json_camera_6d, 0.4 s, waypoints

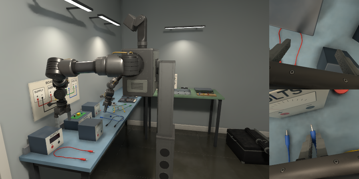R -306 223 1658, -28 92 28, 21 -22 95, 11. L -492 229 1120, 1 97 22, 24 -22 95, 110. Base. Camera 630, -1 -97 -22
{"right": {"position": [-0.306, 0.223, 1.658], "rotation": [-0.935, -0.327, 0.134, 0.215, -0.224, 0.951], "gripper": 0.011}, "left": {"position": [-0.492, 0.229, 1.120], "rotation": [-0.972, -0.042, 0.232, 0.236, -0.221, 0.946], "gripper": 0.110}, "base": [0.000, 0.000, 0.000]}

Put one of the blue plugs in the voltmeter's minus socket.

{"right": {"position": [-0.318, 0.222, 1.666], "rotation": [-0.935, -0.329, 0.135, 0.216, -0.224, 0.950], "gripper": 0.000}, "left": {"position": [-0.492, 0.228, 1.120], "rotation": [-0.972, -0.043, 0.232, 0.236, -0.220, 0.947], "gripper": 0.110}, "base": [0.000, 0.000, 0.000]}
